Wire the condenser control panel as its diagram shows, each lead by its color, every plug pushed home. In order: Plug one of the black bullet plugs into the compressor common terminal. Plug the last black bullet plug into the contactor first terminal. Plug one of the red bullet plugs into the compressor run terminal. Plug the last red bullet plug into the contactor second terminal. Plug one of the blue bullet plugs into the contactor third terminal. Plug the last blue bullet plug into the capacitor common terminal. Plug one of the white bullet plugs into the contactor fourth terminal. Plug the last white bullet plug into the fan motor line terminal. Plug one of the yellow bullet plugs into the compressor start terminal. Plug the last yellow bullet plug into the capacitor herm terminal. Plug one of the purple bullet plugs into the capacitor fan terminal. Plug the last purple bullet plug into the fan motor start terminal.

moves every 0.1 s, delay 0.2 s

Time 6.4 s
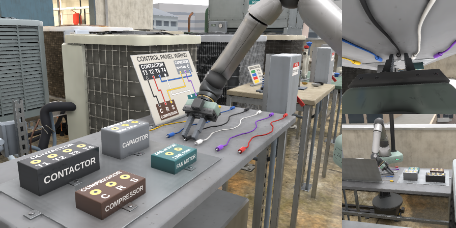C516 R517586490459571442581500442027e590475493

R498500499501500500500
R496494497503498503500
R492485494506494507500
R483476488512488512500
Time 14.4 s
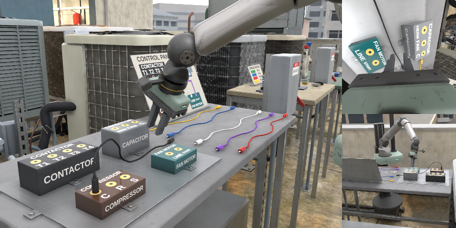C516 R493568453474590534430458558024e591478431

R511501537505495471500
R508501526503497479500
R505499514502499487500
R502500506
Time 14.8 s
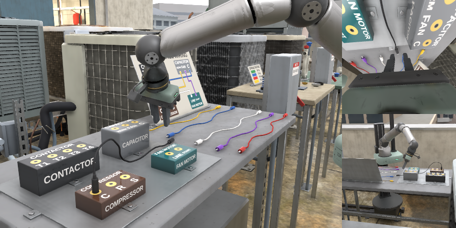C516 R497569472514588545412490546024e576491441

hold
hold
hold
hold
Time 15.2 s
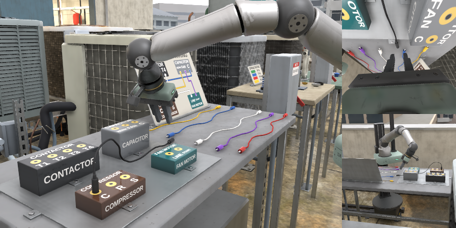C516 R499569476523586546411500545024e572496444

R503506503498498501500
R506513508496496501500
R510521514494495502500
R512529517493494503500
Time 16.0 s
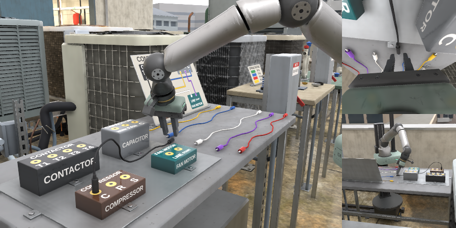C516 R504583484515591538407500536024e575490448

R500505500
R500501500
hold
R500500500500500500477
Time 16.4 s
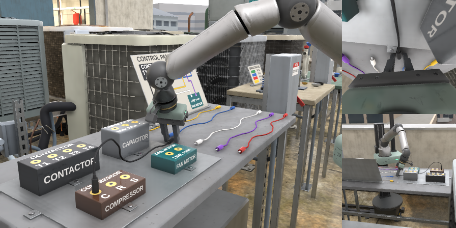C516 R504587484514591538406500535024e575490448

hold
hold
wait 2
R502498500
R505496499
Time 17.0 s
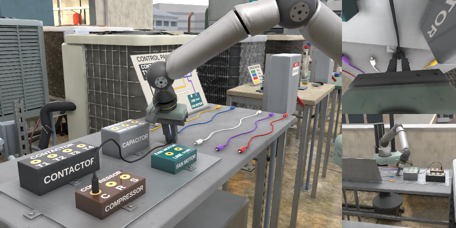C516 R504587485514591538406499535012e575490448

R512495498
R517496498e510488493
R519499497
R516503497
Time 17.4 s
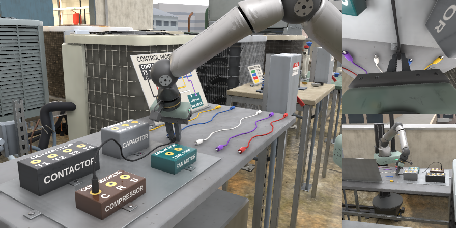C516 R508586484514591538406499535012e577488448

R511504499500500499500
R505503499
R501502499
R500501500500500500515
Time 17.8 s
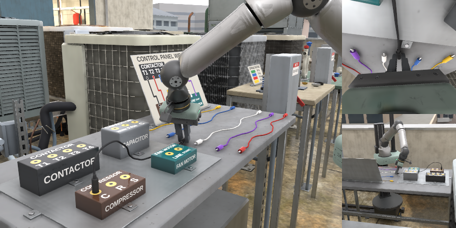C516 R514587483514591538406500535012e580484446

hold
hold
hold
hold
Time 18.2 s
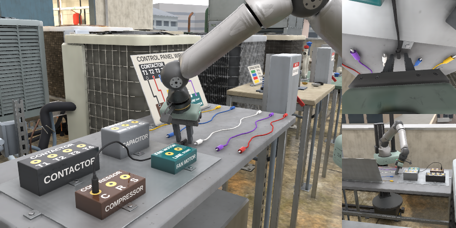C516 R514587483514591538406500535027e580484446

R500500499502500499500
R499500497506500498500
R498499495510500497500
R498498494512500496500
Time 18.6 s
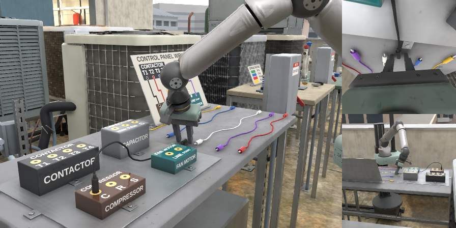C516 R514587483515590540406500535027e580484445

R498499494510500496500
R498500496507500497500
hold
R500500500
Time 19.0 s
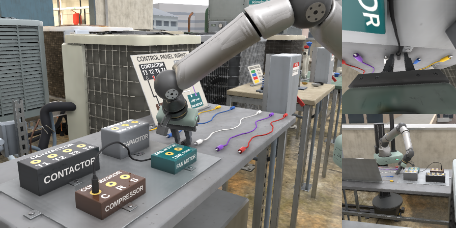C516 R513586480520582554406500535027e578490438

hold
hold
hold
R501501499500503500500
R502502499501504499473
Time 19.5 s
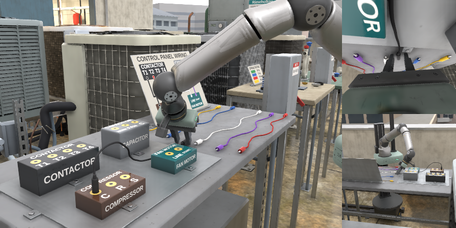C516 R513586480520581555406500535027e578492436

R501502499501503499500
R501501500500501500500
hold
R500500500500500501500
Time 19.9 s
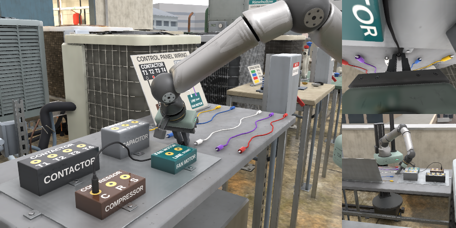C516 R514587480523580555408500539012e577493436

R497494497499501505500
R492485493497501511500
R483474486495502521500
R475467478493504528500
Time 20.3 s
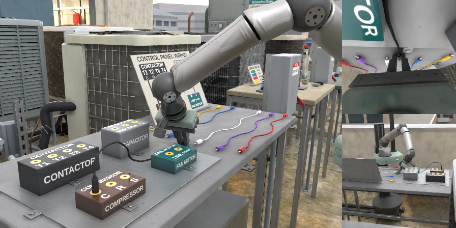C516 R513586479521582554408497540012e578491436

R469464470491505531500
R463465466489506531500
R462466463487506530500
R462467463486506528500e516488493
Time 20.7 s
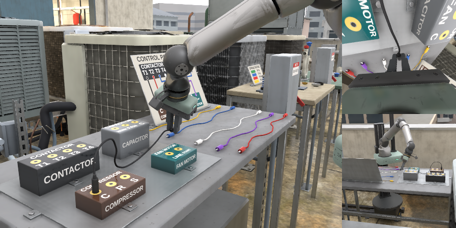C516 R503573470490589544417468546012e589479435

R462469463485506525500
R461474462484506523500
R459483462482506521500
R457494460481505519500
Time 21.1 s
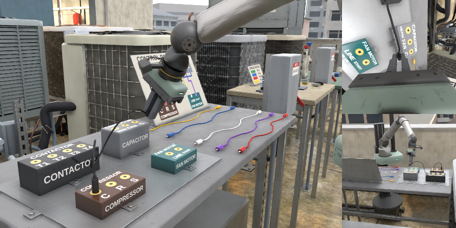C516 R486558454456585528441449563012e595473433

R455503460480505517500
R455507460479505515500
R455508460478505512500
R455509460478504510500
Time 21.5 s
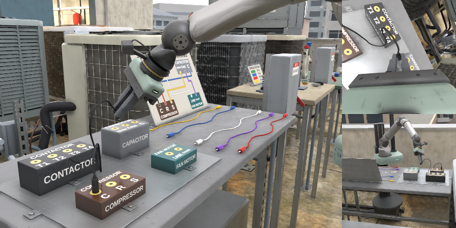C516 R468554436435575510462456581012e591478432

R456510461478503508500
R457510463478502506500
R460512470482502504500
R464514478488501502500
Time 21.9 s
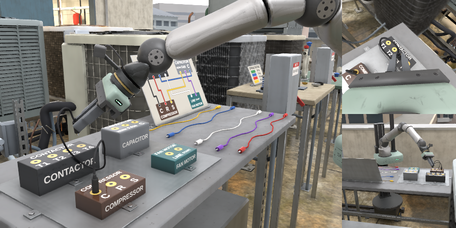C516 R448557418424565492473481594012e578492434

R474513486493500501500
R485510495
R494505499
hold
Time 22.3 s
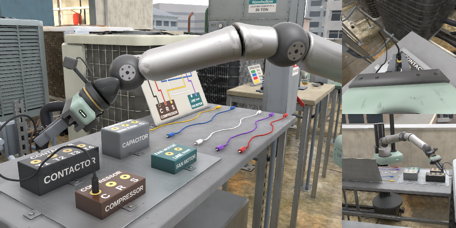C516 R433562407422559481476500597012e567514436

hold
hold
hold
hold
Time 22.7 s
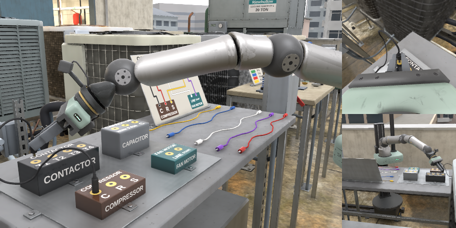C516 R432563407421559480476500597012e566518437

hold
R501504500500500499500
R501508499
R501511499500500499500
R501512500
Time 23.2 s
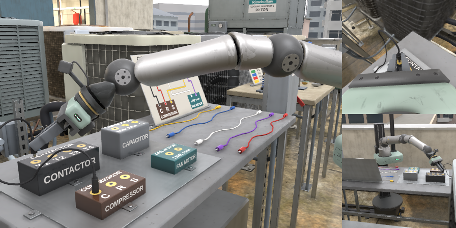C516 R432564407422559480476500597012e566518437

R500515501501500498500
R500520500501500497500
R500520500
R500516500
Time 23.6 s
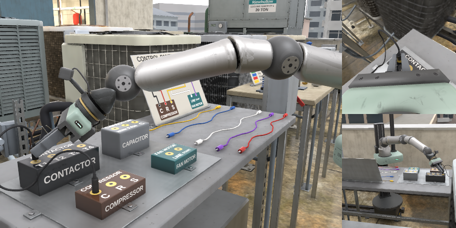C516 R432567407422560480476500597012e565520437

R500507500500500498500
R500499500500500499500
R500497500
hold
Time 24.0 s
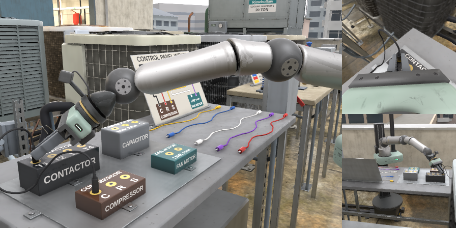C516 R432568407422559481476500597012e565520437

hold
R501497500500499501511
hold
R501500501500500500500
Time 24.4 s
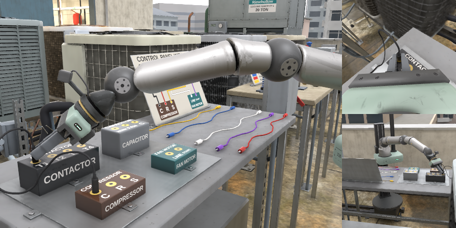C516 R432568407423560481476500597012e565520437

hold
R503499501
R509493502
R520487505499501499500
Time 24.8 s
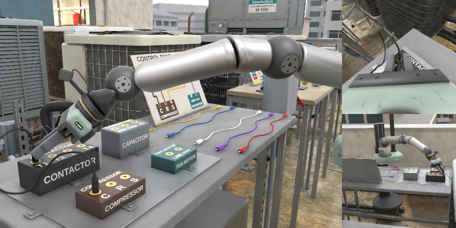C516 R432568407422560480475500597023e565519437

R532481509499501497500
R541481513495503494500
R546488518489507490500
R549498523483512486500
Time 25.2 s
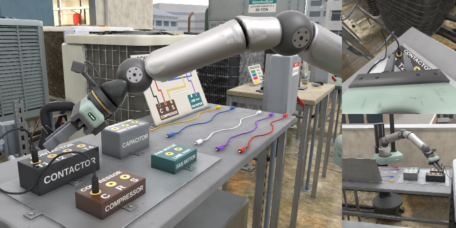C516 R441562409423561480476501597023e571502437

R551504526478516484500e524460523
R552507528475518482500
R552508528474519481500
R551508528475520482500
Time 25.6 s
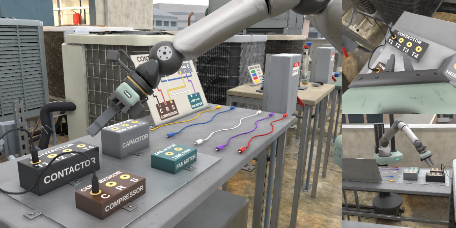C516 R462560419432569477495527596023e583480446

R551508528475521482500
R551507528476521482500
R551507529476521482500
R550507528477522482500
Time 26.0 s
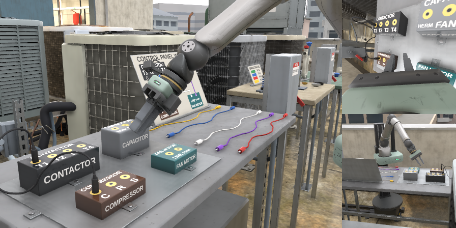C516 R488563432444576467538559571023e595466463

R550507528477522482500
R550506527477521482500e522487513
R550506528478521483500
R549506528479522483500
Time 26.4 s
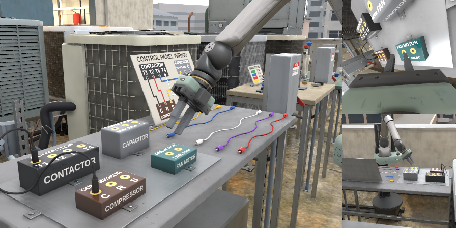C516 R507566443451577459568563537023e603460471

R549506529480523483500
R549506529480523484500
R549506529481522484500
R547505528482521483500
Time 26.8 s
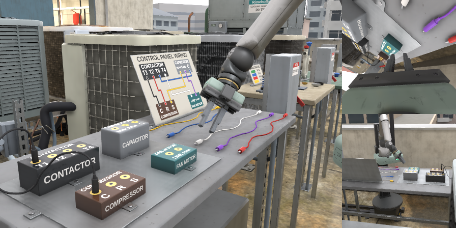C516 R529568456455574450588547492023e613455476

R547505526483519481500
R539505522485515482500
R527504516490510487500
R515503510494506492500
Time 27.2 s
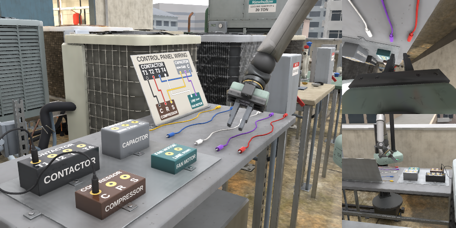C516 R551571468457571445587517454023e621453480

hold
hold
R500500500
hold
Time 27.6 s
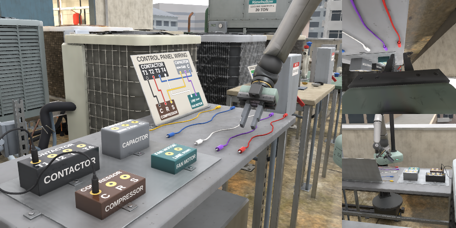C516 R559572472461571441583500444023e622453482

hold
hold
R498505497
R496512494
R494520490
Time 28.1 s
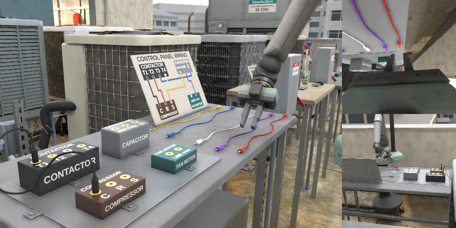C516 R559572472461571441583500445023e622453482

R493525488500501501500
R493525487500500501500
R494521489500499499500
R496514493
